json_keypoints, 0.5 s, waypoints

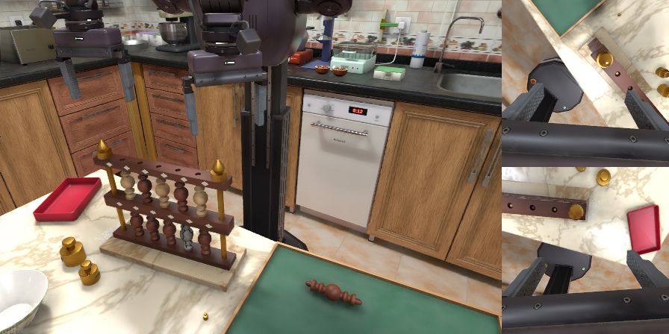R 474 -155 338, 0 0 -100, 18 -98 0, 110. L 476 122 313, 0 0 -100, 68 -74 0, 110. Base. Camera 948 348 512, -82 -32 -48, -36 93 -1
{"right": {"points": [474.4, -155.7, 457.6, 462.1, -91.4, 337.9, 485.9, -219.2, 337.4]}, "left": {"points": [476.6, 122.8, 432.6, 520.2, 74.4, 312.6, 432.5, 170.3, 312.5]}, "base": [0.0, 0.0, 0.000]}

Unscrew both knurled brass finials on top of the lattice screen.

{"right": {"points": [493.8, -132.5, 418.8, 492.5, -90.6, 298.7, 495.9, -174.8, 298.8]}, "left": {"points": [492.0, 121.7, 416.9, 519.8, 89.6, 296.7, 464.2, 154.8, 297.0]}}
